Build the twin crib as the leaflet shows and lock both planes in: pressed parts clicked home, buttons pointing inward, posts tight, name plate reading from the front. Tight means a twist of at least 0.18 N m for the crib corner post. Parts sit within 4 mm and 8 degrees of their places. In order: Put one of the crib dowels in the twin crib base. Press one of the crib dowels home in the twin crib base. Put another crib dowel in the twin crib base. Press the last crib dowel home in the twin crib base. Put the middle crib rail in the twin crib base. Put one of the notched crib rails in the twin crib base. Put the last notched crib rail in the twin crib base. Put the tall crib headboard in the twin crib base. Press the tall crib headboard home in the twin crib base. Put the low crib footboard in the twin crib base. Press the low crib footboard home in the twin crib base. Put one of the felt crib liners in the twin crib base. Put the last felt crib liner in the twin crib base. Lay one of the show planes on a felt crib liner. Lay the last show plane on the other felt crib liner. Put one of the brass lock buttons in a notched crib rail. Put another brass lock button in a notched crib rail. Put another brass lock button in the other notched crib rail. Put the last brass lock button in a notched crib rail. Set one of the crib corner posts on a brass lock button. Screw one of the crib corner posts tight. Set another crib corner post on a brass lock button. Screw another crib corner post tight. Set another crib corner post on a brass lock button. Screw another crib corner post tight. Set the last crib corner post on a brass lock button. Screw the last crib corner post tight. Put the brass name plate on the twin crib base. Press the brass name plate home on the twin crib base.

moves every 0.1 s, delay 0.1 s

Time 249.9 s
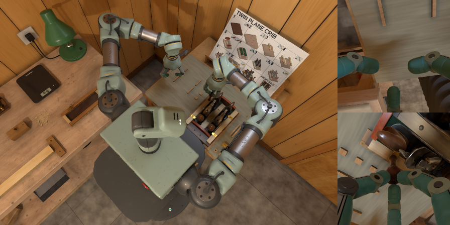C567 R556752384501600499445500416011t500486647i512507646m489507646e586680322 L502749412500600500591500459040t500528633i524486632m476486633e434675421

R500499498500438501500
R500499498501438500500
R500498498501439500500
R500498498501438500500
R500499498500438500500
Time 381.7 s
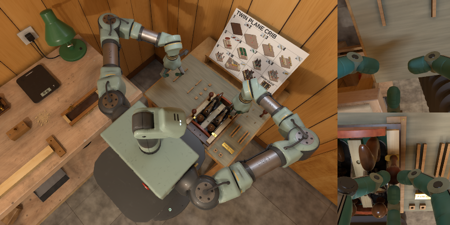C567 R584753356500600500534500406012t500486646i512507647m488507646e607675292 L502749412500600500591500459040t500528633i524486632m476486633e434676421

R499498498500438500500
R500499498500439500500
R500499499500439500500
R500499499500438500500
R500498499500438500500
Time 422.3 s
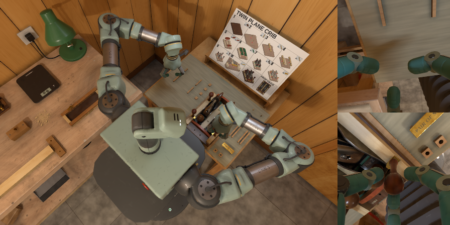C567 R559758332500600500459500409032t500476647i521512647m479512647e610691284 L502749412500600500591500459040t500528633i524486632m476486633e434675421

R499499499501435500500
R500498499500435501500
R500498499500435500500
R500499499500435500500
R500499498500435500500
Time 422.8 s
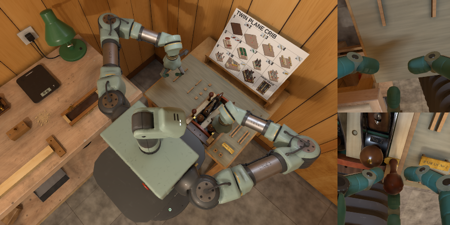C567 R559758332500600500558500419032t500476647i521512647m479512647e610681286 L502749412500600500591500459040t500528633i524486632m476486633e434675421

R500499498500435501500
R500499499500435501500
R500499499500435500500
R500499499500435500500
R499498499500434500500
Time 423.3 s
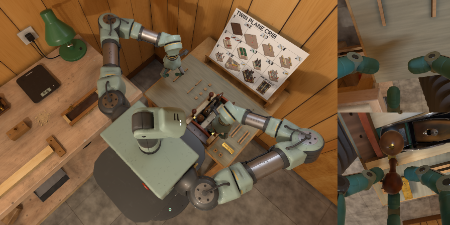C567 R559758332500600500600500498032t500476647i521512647m479512647e608671290 L502749412500600500591500459040t500528633i524486632m476486633e434675421

R499499498500435501500
R500499499501435500500
R500499498500435500500
R500498499500435500500e490478511
R500498499500435500500
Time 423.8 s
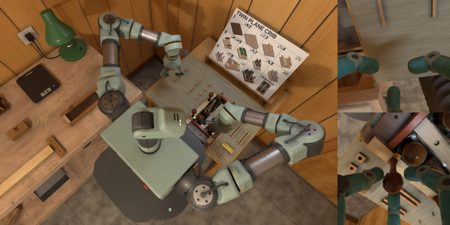C567 R559758332500600500552500585032t500476647i521512647m479512647e605662293 L502749412500600500591500459040t500528633i524486632m476486633e434675421

R500499499500435500500
R500500498500447500500
R500499498500469500500
hold
hold
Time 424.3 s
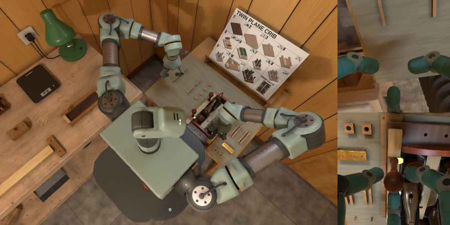C567 R559758332500600500467500594032t500476647i521512647m479512647e601654297 L502749412500600500591500459040t500528633i524486632m476486633e434675421

hold
Rt500504500i496498500m504497500
Rt500512500i489494500m510494500
Rt500504499i495497498m505497498
Rt500506497i491495495m508495495
R500500499500504500500t500507495i489493493m509495494
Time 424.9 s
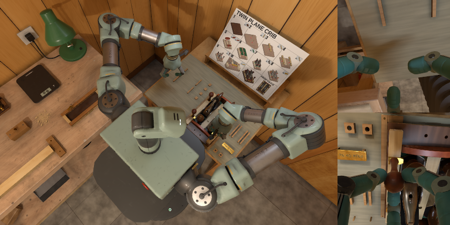C567 R559757331500600500466500594022t500481648i517510648m484509648e601654297 L502749412500600500591500459040t500528633i524486632m476486633e434675421

R500499499500523500500t500505497i493495496m505497497
R500498499500545500500
R500498498500560500500
R500499498500564500500i493497497
R499499499500565500500t500507497i491496496
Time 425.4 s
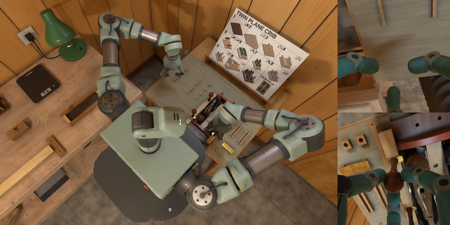C567 R559758332500600500511500599022t500480646i518509646m485509645e603658295 L502749412500600500591500459040t500528633i524486632m476486633e434675421

R499498499500565500500m506496497
R499498499500565500500t500508497i489495495m507495497
R500498499500565500500i490495495
R500498499500566499500
R500498499500566499500
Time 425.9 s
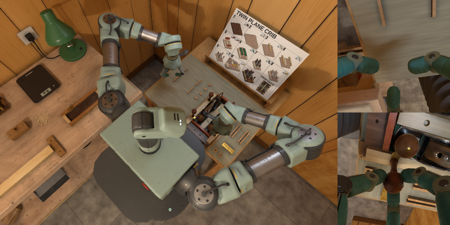C567 R559758331499600499591501541021t500481646i516509646m484508646e607667291 L502749412500600500591500459040t500528633i524486632m476486633e434675421

R500499499500565499500
R500499500501565500500
R500498500501565500500
R500498499500565499500t500508496i492494496m508496496
R500499499500565499500
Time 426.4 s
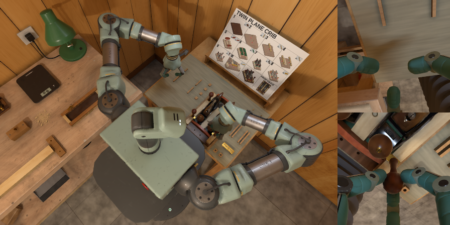C567 R559758331499600500582501442021t500481646i516509646m484508646e610677287 L502749412500600500591500459040t500528633i524486632m476486633e434675421

R500499500500566499500
R501498500500566500500
R501498499500565500500
R501498499500565500500
R501499499500565499500
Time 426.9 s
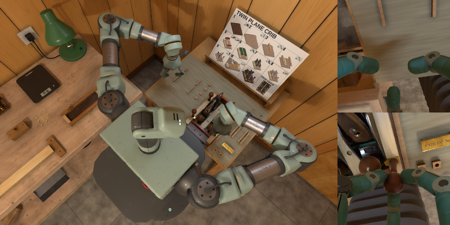C567 R559758332499600500492500400021t500481646i516509646m484510646e610688284 L502749412500600500591500459040t500528633i524486632m476486633e434675421

R501499499500565499500
R500498499500565499500t500507497i492493495m508493495
R500498499500565500500
R500498499500566500500
R501498498500566500500
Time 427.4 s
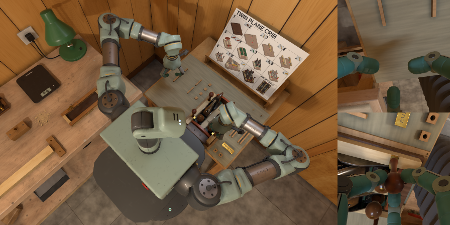C567 R559758332500600500410500456021t500482645i517509646m484510646e609698282 L502749412500600500591500459040t500528633i524486632m476486633e434675421

R501498498499565499500
R500498498499565499500
R500498499500561499500
R500498498500542500500i490494495m507492496
R500498498500520500500
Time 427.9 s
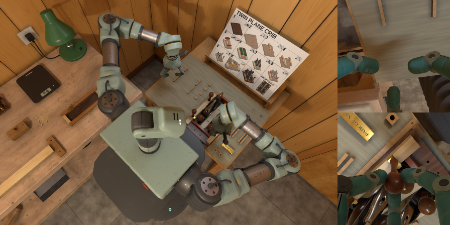C567 R559758332500600500416500555021t500482645i517509646m485510646e607709281 L502749412500600500591500459040t500528633i524486632m476486633e434675421

Rt500505498i491496496m505493498
Rt500506498i490495495m506493497
hold
Rt500505498i492496496m505495497
Rt500502499i497498499m502498499
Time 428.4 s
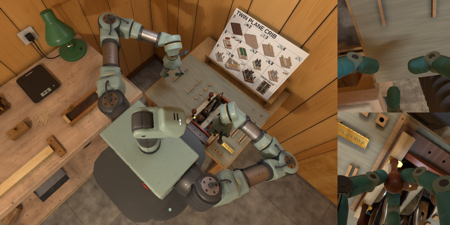C567 R559758332500600500427500569021t500482646i517509646m484509646e606711281 L502749412500600500591500459040t500528633i524486632m476486633e434675421

Rt500499500i501500500m499501500
Rt500498500i502501500m498501500
Rt500497500i502501500m498501500
hold
Rt500499500m499501500
Rt500499500i501501500m498501500
R500499499500496500500t500498500m498501500
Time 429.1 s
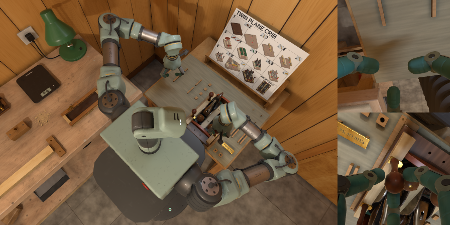C567 R559758331500600500427500568027t500478646i520511647m481510646e606710281 L502749412500600500591500459040t500528633i524486632m476486633e434675421

R500499499500477500500
R500499499501455500500t500498501m499501500
R500499499501440500500
R499499499501436501500
R500499499500435501500
